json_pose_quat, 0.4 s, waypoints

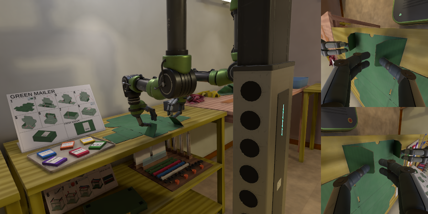R 409 -105 70, 2 67 -75, 2 75 67, 21, tips 0 -20 146, 12 18 147, -12 18 147. L 419 54 71, -6 -66 -75, 7 74 -67, 21, tips 0 20 146, 12 -18 146, -12 -18 146. Base. Camera -368 765 373, 69 -69 -21, -72 -70 -7
{"right": {"position": [0.409, -0.105, 0.070], "rotation": [0.004, 0.015, 0.934, 0.356], "gripper": 0.021, "thumb": [0.000, -0.020, 0.146], "index": [0.012, 0.018, 0.147], "middle": [-0.012, 0.018, 0.147]}, "left": {"position": [0.419, 0.054, 0.071], "rotation": [0.015, -0.043, -0.933, 0.356], "gripper": 0.021, "thumb": [0.000, 0.020, 0.146], "index": [0.012, -0.018, 0.146], "middle": [-0.012, -0.018, 0.146]}, "base": [0.000, 0.000, 0.000]}

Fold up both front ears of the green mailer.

{"right": {"position": [0.411, -0.075, 0.032], "rotation": [0.005, 0.015, 0.933, 0.358], "gripper": 0.020, "thumb": [0.000, -0.019, 0.146]}, "left": {"position": [0.417, 0.023, 0.033], "rotation": [0.015, -0.043, -0.933, 0.358], "gripper": 0.020, "thumb": [0.000, 0.019, 0.145], "index": [0.012, -0.018, 0.147], "middle": [-0.012, -0.018, 0.147]}}
